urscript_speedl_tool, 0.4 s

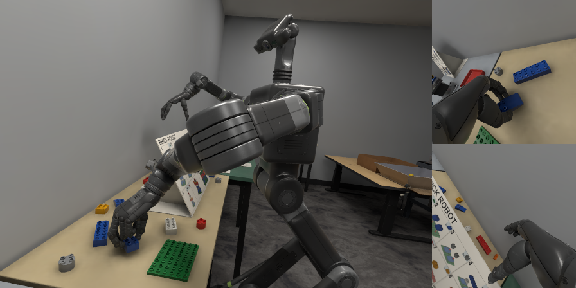R -189 71 1062, 1 100 0, -95 1 -31, 96, tips 15 -12 123, 21 106 124, 4 106 125, -13 107 122, -28 104 102. L -194 360 522, 0 100 0, 77 0 64, 27, tips 15 -25 124, 23 -67 125, 6 -67 125, -10 -40 65, -22 -39 59. Base. Camera 390, 2 16 99, 100 -10 0

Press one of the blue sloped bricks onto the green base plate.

speedl(in_tool([0.000, 0.000, 0.000, 0.00, 0.00, 0.00]), a=5) # right
rq_move(0) # right
set_thumb([0.000, 0.000, 0.000]) # right
set_index([0.000, 0.000, 0.000]) # right
set_middle([0.000, 0.000, 0.000]) # right
set_ring([0.000, 0.000, 0.000]) # right
set_little([0.000, 0.000, 0.000]) # right
speedl(in_tool([-0.032, 0.046, -0.081, 0.00, 0.00, 1.32]), a=5) # left
rq_move(228) # left
set_thumb([0.005, -0.042, -0.024]) # left
set_index([-0.003, 0.023, -0.008]) # left
set_middle([-0.001, 0.020, -0.010]) # left
set_ring([0.000, 0.000, -0.007]) # left
set_little([0.001, -0.002, -0.006]) # left
set_base([0.000, 0.000, 0.000])
